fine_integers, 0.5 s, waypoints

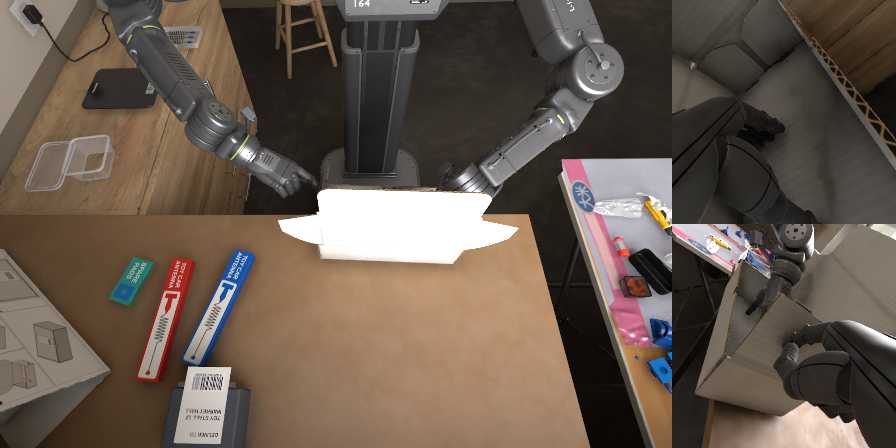R 464 -200 950, 6 23 -97, 39 89 24, 0, tips 27 66 80, 23 92 102, 4 33 54, -8 32 49, -19 32 45. L 507 23 844, 1 -1 -100, -12 99 -1, 81, tips 13 10 103, 18 -88 105, 3 -89 105, -11 -90 102, -24 -88 86. Base. Camera 857 -87 1560, -45 -4 -89, -2 100 -3
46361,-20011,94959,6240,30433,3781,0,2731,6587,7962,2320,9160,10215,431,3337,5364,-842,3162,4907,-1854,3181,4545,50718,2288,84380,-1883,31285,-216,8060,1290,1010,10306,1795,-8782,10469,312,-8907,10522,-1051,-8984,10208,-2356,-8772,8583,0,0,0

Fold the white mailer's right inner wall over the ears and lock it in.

48716,-16888,93848,3007,30979,2952,0,2738,6578,7971,2463,9393,10094,422,3338,5436,-871,3156,4957,-1833,3187,4535,50586,2603,83631,-1868,31398,282,7075,1285,1016,10303,1797,-8938,10456,410,-7608,10724,-1042,-8971,10203,-2399,-8777,8551,-8,-2,-3
